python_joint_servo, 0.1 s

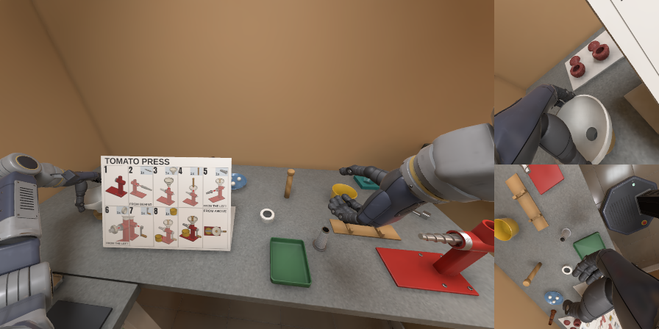R joints 49 100 -33 117 101 -114 -130, 401 -163 309, 87 36 -35, -32 -14 -94, 42, tips 15 18 124, 21 76 125, 4 75 126, -12 76 122, -28 78 109. L joints 63 71 -24 48 50 -84 -36, 526 622 89, 5 0 -100, -100 -4 -5, 96, tips 15 24 117, 21 -109 123, 4 -111 122, -12 -107 122, -28 -105 102. Torso joints 505. Base. Camera 122 10 527, 84 9 -54, 11 -99 0
right.servo_j([0.855, 1.749, -0.575, 2.038, 1.765, -1.992, -2.276])
right.gripper.move(0.042)
right.move_thumb(0.015, 0.018, 0.124)
right.move_index(0.021, 0.076, 0.125)
right.move_middle(0.004, 0.075, 0.126)
right.move_ring(-0.012, 0.076, 0.122)
right.move_little(-0.028, 0.078, 0.109)
left.servo_j([1.091, 1.233, -0.420, 0.846, 0.875, -1.460, -0.634])
left.gripper.move(0.096)
left.move_thumb(0.015, 0.024, 0.117)
left.move_index(0.021, -0.109, 0.123)
left.move_middle(0.004, -0.111, 0.122)
left.move_ring(-0.012, -0.107, 0.122)
left.move_little(-0.028, -0.105, 0.102)
torso.move(0.505)
base.move(0.000, 0.000, 0.000)

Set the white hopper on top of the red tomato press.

right.servo_j([0.854, 1.750, -0.576, 2.037, 1.765, -1.992, -2.276])
right.move_middle(0.003, 0.076, 0.126)
right.move_ring(-0.012, 0.075, 0.121)
left.servo_j([1.090, 1.234, -0.420, 0.839, 0.874, -1.458, -0.637])
left.move_thumb(0.015, 0.012, 0.120)
left.move_index(0.021, -0.103, 0.125)
left.move_middle(0.004, -0.107, 0.123)
left.move_ring(-0.012, -0.105, 0.122)
left.move_little(-0.028, -0.103, 0.103)
